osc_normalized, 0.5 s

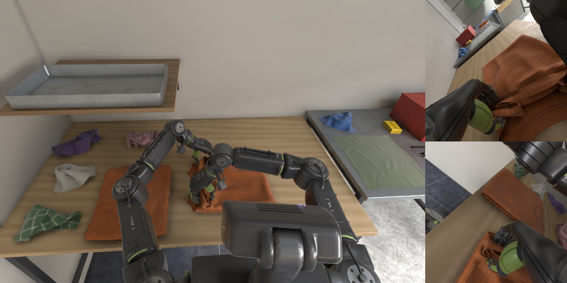R 403 101 49, 0 -21 -98, 1 98 -21, 34, tips 15 23 124, 21 72 125, 4 72 125, -13 72 122, -27 74 109. L 591 95 53, 0 -4 -100, -7 100 -4, 34, tips 15 -23 124, 21 -71 125, 4 -72 125, -12 -72 121, -28 -74 109. Base. Camera -118 117 777, 76 -6 -65, -7 -100 1

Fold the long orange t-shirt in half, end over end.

[0.000, -0.011, 0.005, 0.241, -0.003, 0.000, 0.01, -0.001, -0.033, 0.000, 0.000, 0.033, -0.001, 0.000, 0.032, 0.001, 0.000, 0.034, 0.000, -0.002, 0.034, 0.000, 0.001, -0.008, 0.001, 0.156, 0.015, -0.018, 0.00, -0.001, 0.032, 0.000, 0.000, -0.034, 0.000, 0.000, -0.033, 0.000, 0.000, -0.034, 0.000, 0.000, -0.034, 0.000, 0.000, 0.000, 0.000]
